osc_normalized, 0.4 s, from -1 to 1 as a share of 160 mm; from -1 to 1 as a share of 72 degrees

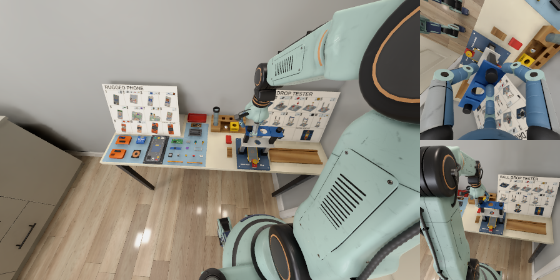R 407 -22 248, 0 -1 -100, 99 -17 0, 49, tips 0 -32 147, 28 16 147, -28 16 147. Base. Camera 42 202 744, 54 -6 -84, -11 -99 0

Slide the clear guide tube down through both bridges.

[-0.001, 0.001, 0.106, 0.000, 0.000, 0.000, 0.31, 0.000, 0.000, 0.000, 0.000, 0.000, 0.000, 0.000, 0.000, 0.000, 0.000, 0.000, 0.000]
